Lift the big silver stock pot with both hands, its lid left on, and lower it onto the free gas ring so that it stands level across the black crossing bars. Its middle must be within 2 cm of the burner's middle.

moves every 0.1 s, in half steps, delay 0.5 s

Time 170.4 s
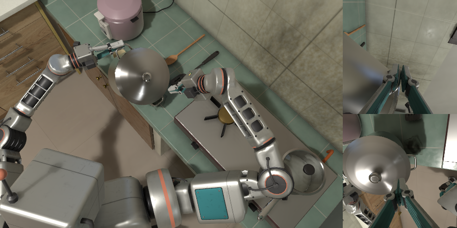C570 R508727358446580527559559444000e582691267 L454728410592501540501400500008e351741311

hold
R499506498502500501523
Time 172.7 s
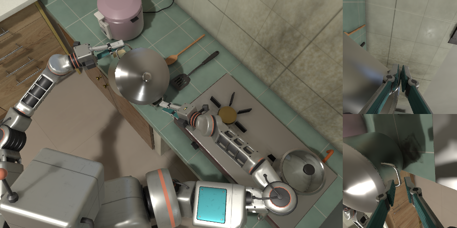C570 R501765354435556551537582456023e588704253 L454728410592501540501400500008e351741312

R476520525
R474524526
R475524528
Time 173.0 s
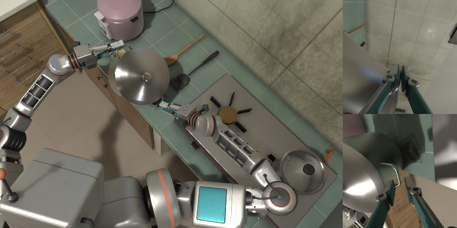C570 R501766354435556551537582456023e588704253 L454728410592501540501400500008e351741311

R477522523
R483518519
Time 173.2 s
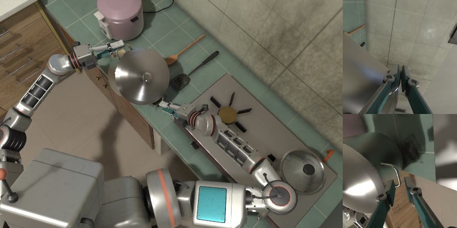C570 R501766355435557551537582456023e588703255 L454728410592501540501400499008e351741311

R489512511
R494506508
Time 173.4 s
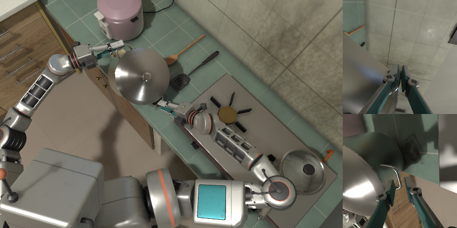C570 R499767357435557551537582456023e588703259 L454728410592501540501400500008e351741312

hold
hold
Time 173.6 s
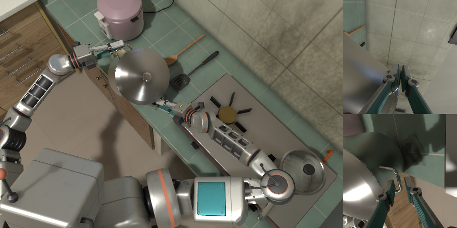C570 R497769359435557551537582456023e588702263 L454728410592501540501400500008e351741311

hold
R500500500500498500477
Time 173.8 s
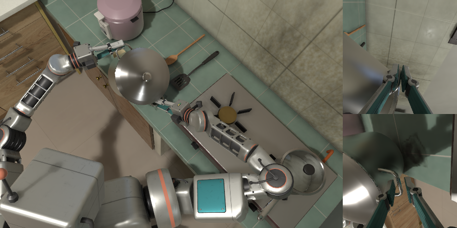C570 R495771360435557551537582456023e587701267 L454728410591501540501400500008e351741312

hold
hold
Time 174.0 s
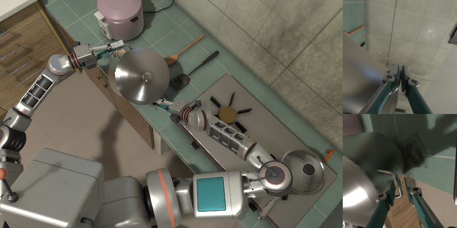C570 R494772361435557551537582456023e587701269 L454728410591501540501400500008e351741311

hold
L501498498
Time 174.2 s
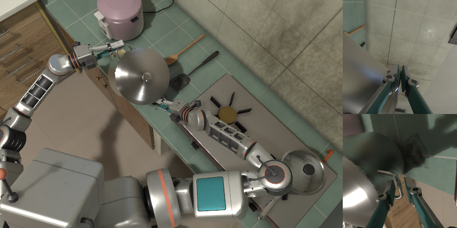C570 R494772362435557551537582456023e587701269 L454728410592501540501400500008e351741311

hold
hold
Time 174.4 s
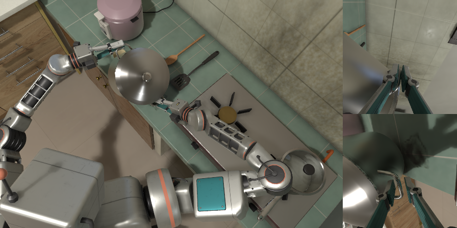C570 R494772362435557551537582456023e587701269 L454728410592501540501400500008e351741311

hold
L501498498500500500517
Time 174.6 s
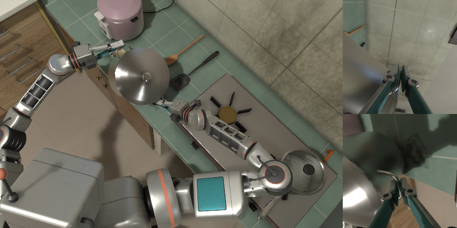C570 R494772362435557550537582456007e587702269 L454728410591501540501400500008e351741311

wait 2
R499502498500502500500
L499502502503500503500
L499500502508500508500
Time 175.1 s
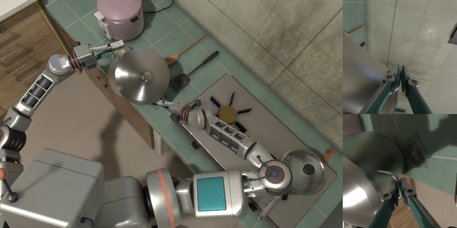C570 R494772362435557550538582456007e587702269 L454728410591501540501400500008e351741312

L500498500518500514500
L501498498526500520500
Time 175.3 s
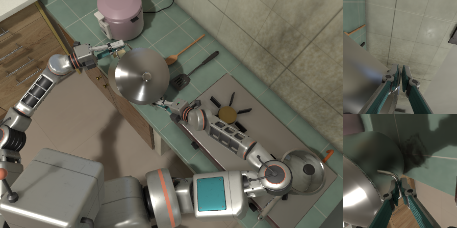C570 R494772362435557550537582457007e587702269 L454728409592501540501400500019e351741311

L501498496532500526500
L501498496535498528500
